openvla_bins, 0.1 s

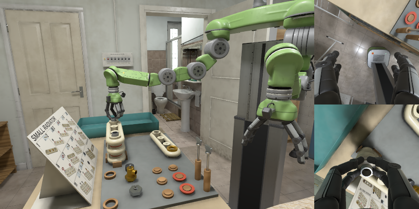R -245 76 1078, 2 98 21, 85 9 -52, 5, tips 18 -12 144, 18 8 143, -18 21 146, -18 -22 146. L 343 129 545, 2 98 21, -64 -15 76, 126, tips 18 74 147, 18 -74 147, -18 -74 147, -18 74 147. Base. Camera 458, -2 -98 -21

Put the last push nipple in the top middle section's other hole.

128 128 128 128 128 128 11 128 127 128 128 129 128 128 129 129 128 128 128 128 128 128 128 128 128 255 128 128 128 128 128 128 128 128 128 128 128 128 128 128 128
